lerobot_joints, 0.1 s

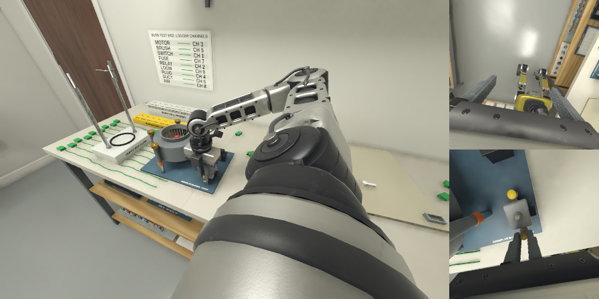R joints 49 94 -69 119 -97 71 117, 304 -417 66, 0 1 -100, -100 0 0, 14. L joints 155 41 -111 105 -38 102 -119, 299 164 442, 0 0 -100, 0 -100 0, 110. Torso joints 408. Base. Head -66 38. Camera 75 -79 493, 32 -72 -61, -91 -41 0
{"right_j1.pos": 48.7, "right_j2.pos": 94.4, "right_j3.pos": -68.6, "right_j4.pos": 118.9, "right_j5.pos": -97.1, "right_j6.pos": 71.0, "right_j7.pos": 116.5, "right_grip.pos": 13, "left_j1.pos": 155.4, "left_j2.pos": 40.8, "left_j3.pos": -110.5, "left_j4.pos": 105.4, "left_j5.pos": -37.7, "left_j6.pos": 102.2, "left_j7.pos": -118.6, "left_grip.pos": 100, "t1.pos": 407.6, "forward.pos": 0.0, "left.pos": 0.0, "turn_left.pos": 0.0, "pan.pos": -66.1, "tilt.pos": 37.9}

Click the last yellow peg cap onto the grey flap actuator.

{"right_j1.pos": 48.2, "right_j2.pos": 94.3, "right_j3.pos": -69.0, "right_j4.pos": 118.6, "right_j5.pos": -97.4, "right_j6.pos": 70.3, "right_j7.pos": 116.4, "right_grip.pos": 0, "left_j1.pos": 155.4, "left_j2.pos": 40.8, "left_j3.pos": -110.5, "left_j4.pos": 105.5, "left_j5.pos": -37.7, "left_j6.pos": 102.2, "left_j7.pos": -118.6, "left_grip.pos": 100, "t1.pos": 407.6, "forward.pos": 0.0, "left.pos": 0.0, "turn_left.pos": 0.0, "pan.pos": -66.0, "tilt.pos": 37.9}
